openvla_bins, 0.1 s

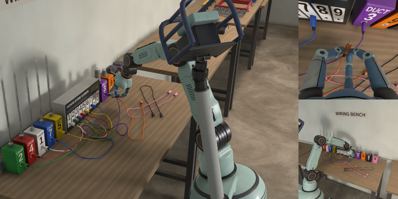R -170 -23 2119, -38 66 65, 73 -23 65, 5, tips 0 -17 145, 5 5 145, -4 6 141. Base. Camera 1005, 3 -89 -45

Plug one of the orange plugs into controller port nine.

119 134 129 129 112 120 50 128 128 127 128 128 127 128 128 127 128 128 128
